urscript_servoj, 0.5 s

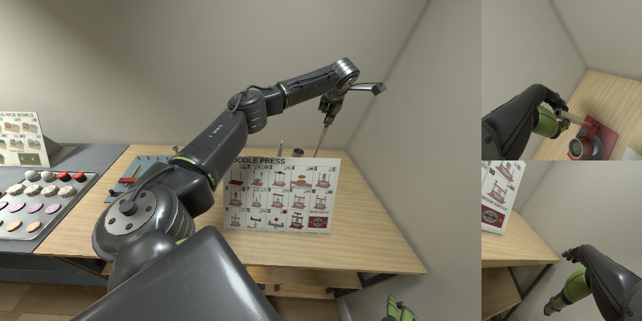R joints 26 47 -90 129 -47 -86 96, 368 -135 71, 58 0 -81, 81 -2 58, 96, tips 15 -12 123, 21 106 124, 4 106 125, -13 107 122, -28 104 102. L joints 96 28 -81 49 62 -74 43, 708 297 322, -1 0 -100, -93 -37 1, 11, tips 15 -32 124, 23 -59 125, 6 -58 125, -10 -43 56, -22 -42 51. Torso joints 451. Base. Head 51 43. Camera 76 65 646, 46 57 -68, 78 -63 0
servoj([0.4537, 0.8135, -1.5704, 2.2578, -0.8201, -1.4947, 1.6744]) # right
rq_move(0) # right
set_thumb([0.015, -0.012, 0.123]) # right
set_index([0.021, 0.106, 0.124]) # right
set_middle([0.004, 0.106, 0.125]) # right
set_ring([-0.013, 0.107, 0.122]) # right
set_little([-0.028, 0.104, 0.102]) # right
servoj([1.6694, 0.4969, -1.4187, 0.8493, 1.0788, -1.2923, 0.7425]) # left
rq_move(227) # left
set_thumb([0.015, -0.032, 0.124]) # left
set_index([0.023, -0.059, 0.125]) # left
set_middle([0.006, -0.058, 0.125]) # left
set_ring([-0.010, -0.043, 0.056]) # left
set_little([-0.022, -0.042, 0.051]) # left
set_torso([0.451])
set_base([0.000, 0.000, 0.0000])
set_head([0.8951, 0.7424])

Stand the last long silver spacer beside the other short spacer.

servoj([1.6389, 0.5045, -1.4188, 0.8673, 1.0647, -1.2716, 0.7622]) # left
rq_move(255) # left
set_thumb([0.016, -0.047, 0.119]) # left
set_index([0.021, -0.048, 0.121]) # left
set_middle([0.006, -0.053, 0.123]) # left
set_ring([-0.011, -0.042, 0.056]) # left
set_little([-0.021, -0.041, 0.052]) # left
set_base([0.000, 0.000, -0.0001])
set_head([0.8922, 0.7409])
